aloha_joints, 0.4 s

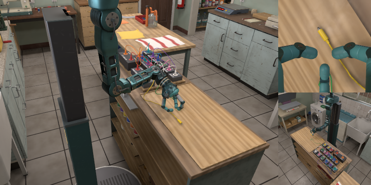R joints -11 -4 101 -65 -82 -100, 418 -101 951, 19 -41 -89, -33 83 -45, 28, tips 0 -22 137, 20 11 136, -19 11 136. Torso joints 834. Base. Camera -186 -933 1717, 35 76 -54, 91 -40 1
[-0.193, -0.066, 1.768, -1.143, -1.437, -1.753, 0.19, 0.000, -0.022, 0.137, 0.020, 0.011, 0.136, -0.019, 0.011, 0.136, 0.834, 0.000, 0.000, 0.000]

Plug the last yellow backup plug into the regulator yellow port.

[-0.162, -0.060, 1.706, -1.144, -1.385, -1.732, 0.19, 0.000, -0.023, 0.137, 0.020, 0.011, 0.136, -0.019, 0.011, 0.137, 0.834, 0.000, 0.000, 0.000]
